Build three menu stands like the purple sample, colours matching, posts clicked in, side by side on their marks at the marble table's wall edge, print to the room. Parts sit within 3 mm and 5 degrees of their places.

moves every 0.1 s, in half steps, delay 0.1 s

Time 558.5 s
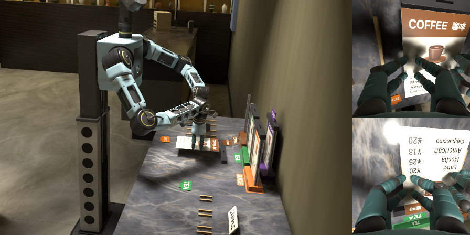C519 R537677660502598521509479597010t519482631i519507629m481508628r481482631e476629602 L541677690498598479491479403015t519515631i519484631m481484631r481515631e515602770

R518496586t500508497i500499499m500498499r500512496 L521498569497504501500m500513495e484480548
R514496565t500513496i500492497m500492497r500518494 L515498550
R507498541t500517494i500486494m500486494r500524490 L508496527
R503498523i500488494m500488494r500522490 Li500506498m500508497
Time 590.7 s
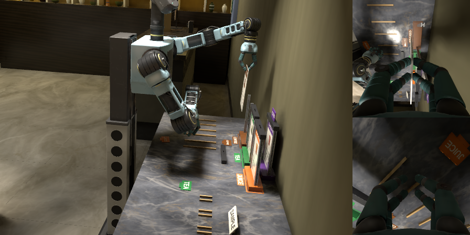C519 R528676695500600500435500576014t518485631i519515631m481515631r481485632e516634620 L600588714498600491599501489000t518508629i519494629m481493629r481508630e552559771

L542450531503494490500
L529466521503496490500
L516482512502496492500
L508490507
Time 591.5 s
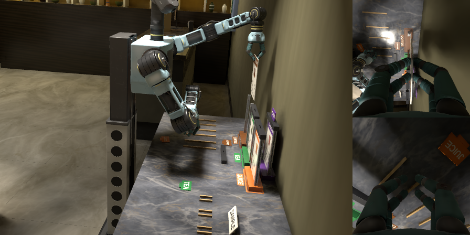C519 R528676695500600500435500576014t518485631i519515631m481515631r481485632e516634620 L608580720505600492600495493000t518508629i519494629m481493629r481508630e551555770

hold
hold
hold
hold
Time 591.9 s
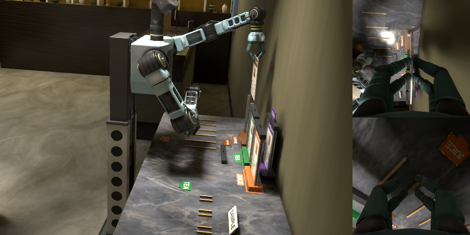C519 R528676695500600500435500576014t518485631i519515631m481515631r481485632e516634620 L608580720505600492600494493000t518508629i519494629m481493629r481508630e551555770

hold
L497498496
hold
hold
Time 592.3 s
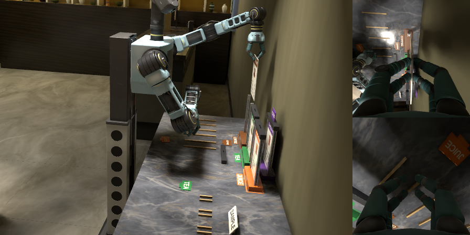C519 R528676695500600500435500576014t518485631i519515631m481515631r481485632e516634620 L608580720505600492600494493000t518508629i519494629m481493629r481508630e551555770

hold
hold
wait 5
L495500502499500502500i500508496m500509496r500488494
L495502504e496494503
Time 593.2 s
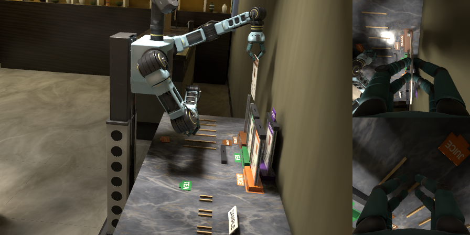C519 R528676695500600500435500576014t518485631i519515631m481515631r481485632e516634620 L608580720505600492600494493000t518508629i519494629m481493629r481508630e551555770

L495506509500502504500e496492503
L496506511e495492504
L494508510500502504500e494496506
L496508511
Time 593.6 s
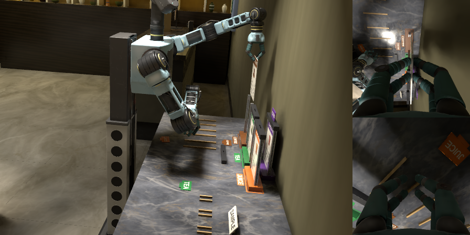C519 R528676695500600500435500576014t518485631i519515631m481515631r481485632e516634620 L608581722503600492600496492000t518508629i519494629m481493629r481508630e551554771

L496510507
L496512503
L496512500
L497512498
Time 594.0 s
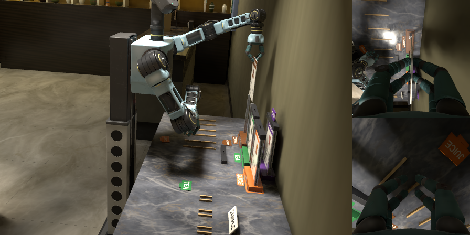C519 R528676695500600500435500576014t518485631i519515631m481515631r481485632e516634620 L608583723502600492600497492000t518508629i519494629m481493629r481508630e550555772

L497510501
L498498499
hold
hold
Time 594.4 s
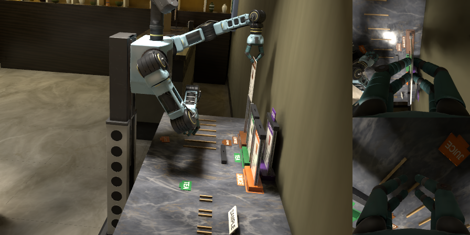C519 R528676695500600500435500576014t518485631i519515631m481515631r481485632e516634620 L607583723502600492600497492000t518508629i519494629m481493629r481508629e550555772

hold
hold
L495498497
L497496498
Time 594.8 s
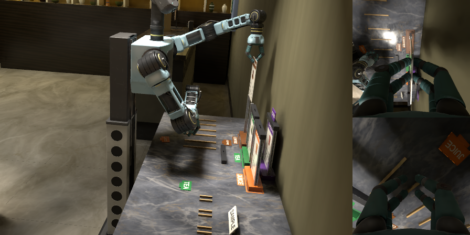C519 R528676695500600500435500576014t518485631i519515631m481515631r481485632e516634620 L608583723502600492600497492000t518508629i519494629m481493629r481508629e550555772

L497490496
L497486496
L496484491
L495486488
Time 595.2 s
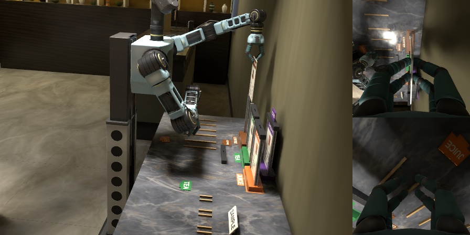C519 R528676695500600500435500576014t518485631i519515631m481515631r481485632e516634620 L608582723502600492600497492000t518508629i519494629m481493629r481508629e550554771

L494488485
L496490486
L497492489
hold
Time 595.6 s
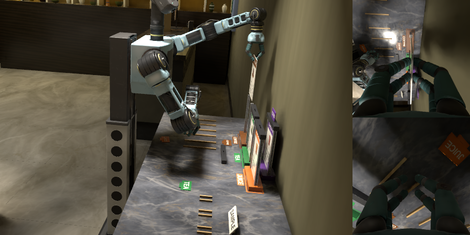C519 R528676695500600500435500576014t518485631i519515631m481515631r481485632e516634620 L607580721502600492600497492000t518508629i519494629m481493629r481508629e551554770

hold
hold
hold
hold
hold
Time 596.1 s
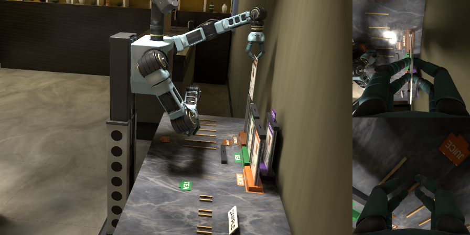C519 R528676695500600500435500576014t518485631i519515631m481515631r481485632e516634620 L607580721502600492600497492000t518508629i519494629m481493629r481508629e551553770

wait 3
L496500500
L496502503i500507497r500487493
L497506505499500502500
L498506508
L500508509
L500508509
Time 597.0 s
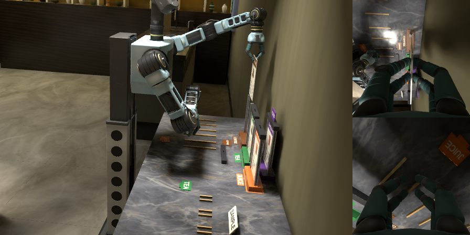C519 R528676695500600500435500576014t518485631i519515631m481515631r481485632e516634620 L607581722501600491600498492000t518508629i519493629m481493629r481508629e550554771

L498508508
L497510505
L496512503
L498514499
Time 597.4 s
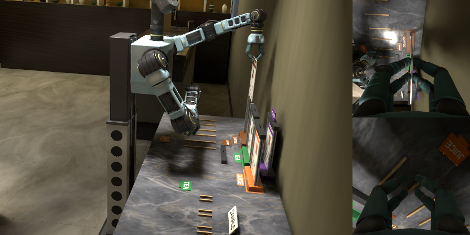C519 R528676695500600500435500576014t518485631i519515631m481515631r481485632e516634620 L608583723501600491600498492000t518508629i519493629m481493629r481508629e550555772

L498512499
L498498499
hold
hold
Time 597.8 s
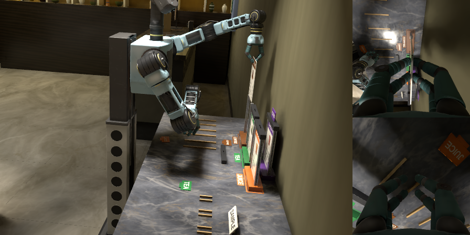C519 R528676695500600500435500576014t518485631i519515631m481515631r481485632e516634620 L607583723501600491600498492000t518508629i519494629m481493629r481507629e550555772

hold
L495498497
hold
L497496498
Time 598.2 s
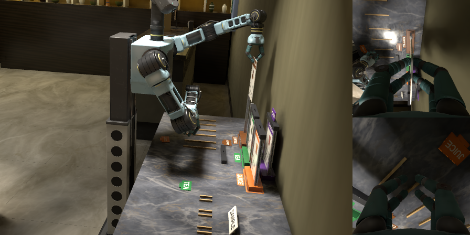C519 R528676695500600500435500576014t518485631i519515631m481515631r481485632e516634620 L608583724501600491600498492000t518508629i519493629m481493629r481507629e550555772

L497492498
L498488495
L496486491
L494486485
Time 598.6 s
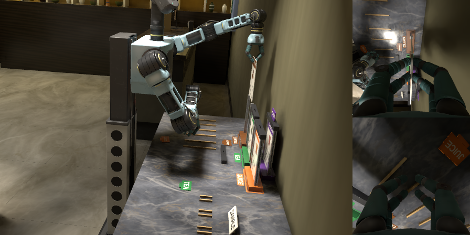C519 R528676695500600500435500576014t518485631i519515631m481515631r481485632e516634620 L608582723501600491600498492000t518508629i519493629m481493629r481507629e550555771

L495488484
L494490485
hold
hold
